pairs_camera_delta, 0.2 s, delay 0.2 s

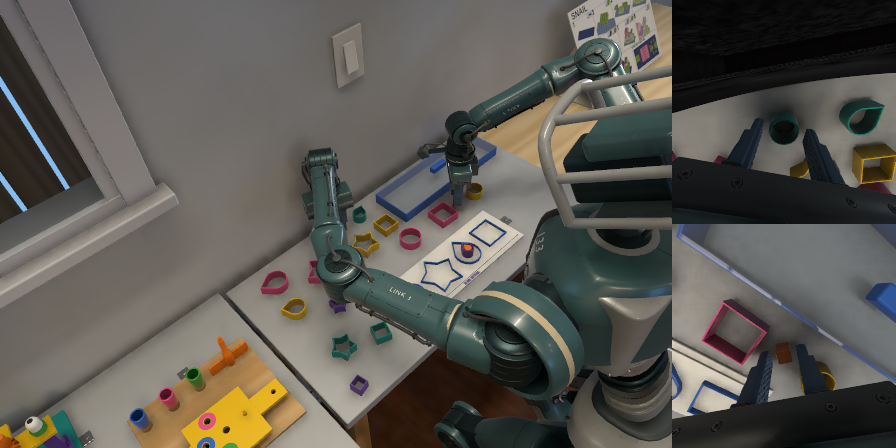R 304 -71 1331, 11 69 71, 4 -72 70, 31. L -10 12 1295, 10 70 71, 95 -29 14, 49. Base. Camera 963, -10 -69 -71

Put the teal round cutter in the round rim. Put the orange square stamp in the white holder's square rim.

R: position x=+0 y=+4 z=+4 rotation rx=+0.0 ry=-0.1 rz=+0.1 | L: position x=+0 y=+4 z=+5 rotation rx=+0.0 ry=+0.0 rz=+0.0 | base forward=+0 left=+0 turn_left=+0.0
